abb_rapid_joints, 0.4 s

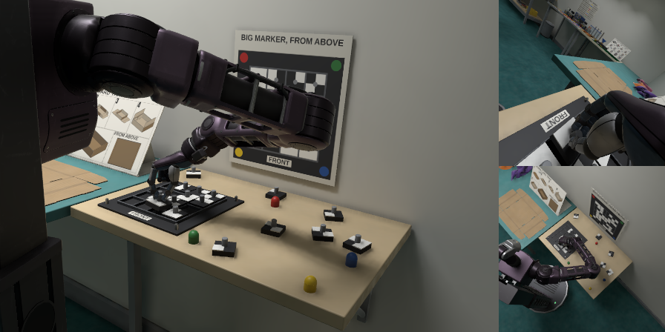R joints 61 55 -86 112 103 -45 -47, 367 -72 51, -10 15 -98, 0 99 15, 6, tips 13 30 104, 20 48 105, 6 49 105, -9 34 50, -18 34 45. Torso joints 643. Base. Camera -483 -465 404, 94 21 -28, 23 -97 6
MoveAbsJ [60.5,54.7,-86.2,112.5,103.3,-44.9,-47.4], vmax, fine, tool0;
g_MoveTo 5.7;
Set_thumb [12.8,30.1,104.4];
Set_index [19.8,48.2,105.1];
Set_middle [5.5,48.6,104.8];
Set_ring [-8.6,34.4,50.2];
Set_little [-17.7,33.6,45.4];
Set_torso [643.4];
Set_base [0.0,0.0,0.0];

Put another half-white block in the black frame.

MoveAbsJ [61.2,54.1,-88.1,112.5,97.8,-44.7,-42.5], vmax, fine, tool0;
g_MoveTo 0.0;
Set_thumb [12.9,36.2,102.3];
Set_index [19.2,45.8,104.4];
Set_middle [5.4,45.9,103.6];
Set_ring [-8.8,34.6,50.2];
Set_little [-17.0,33.1,45.6];
Set_base [0.1,-0.1,0.0];
